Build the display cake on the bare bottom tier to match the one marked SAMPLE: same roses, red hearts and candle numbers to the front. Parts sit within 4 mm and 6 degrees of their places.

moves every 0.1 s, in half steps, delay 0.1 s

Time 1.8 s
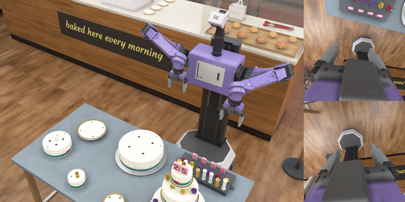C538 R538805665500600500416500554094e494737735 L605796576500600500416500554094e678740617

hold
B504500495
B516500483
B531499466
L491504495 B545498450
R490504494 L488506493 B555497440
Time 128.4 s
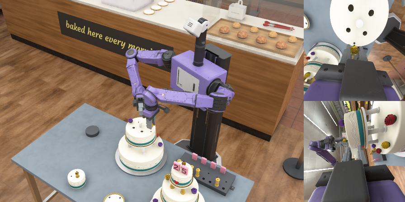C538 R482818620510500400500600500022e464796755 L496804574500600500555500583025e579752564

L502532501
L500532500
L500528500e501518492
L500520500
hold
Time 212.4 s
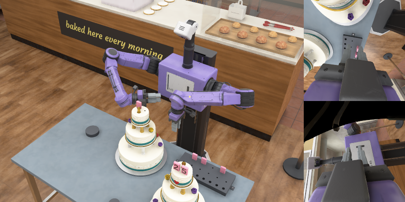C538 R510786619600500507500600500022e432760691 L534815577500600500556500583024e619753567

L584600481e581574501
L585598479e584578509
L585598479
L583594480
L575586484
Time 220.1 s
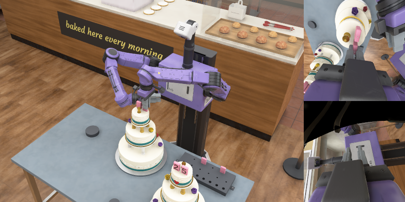C538 R510786619600500508500600500022e432760691 L489776583500600500556500583011e573733585

hold
R495498513500500500538 L500500500500500500513
R488496530 L500498500
R476492555 L500488500
R468488571 L500472500500500500536
R468488571 L502446501
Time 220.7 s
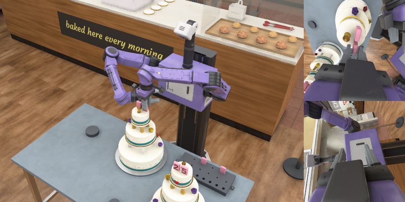C538 R507785626600500507500600500060e431761700 L489775583500600500556500583053e572732586

R476490557 L502424501
R488496532 L507402498
R495498513 L510390495
L514390492
L513400494
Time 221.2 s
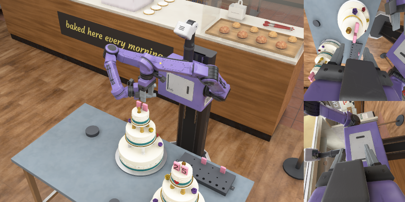C538 R503784633600500507500600500060e431762708 L491755583500600500556500583060e569728594

L512422496
L507446498
L504472500
hold
L501498498
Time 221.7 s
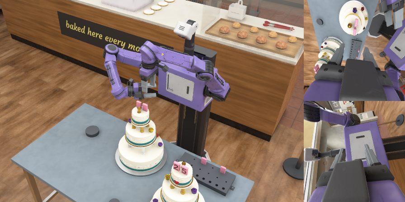C538 R503783633600500508500600500060e431762708 L492743582500600500556500583060e565727600

R502500501
hold
hold
hold
hold
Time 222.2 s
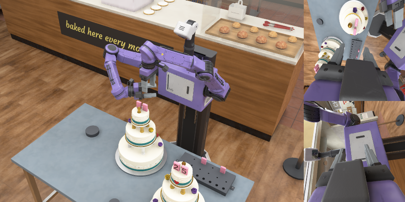C538 R504784633600500508500600500060e431762708 L492743582500600500556500583060e565727600

hold
hold
hold
hold
hold
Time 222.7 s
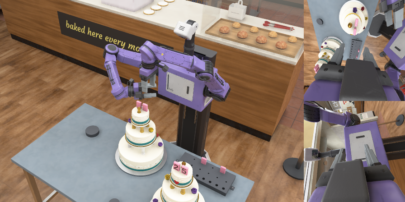C538 R504784633600500508500600500060e431762708 L492743582500600500556500583060e565727600

done
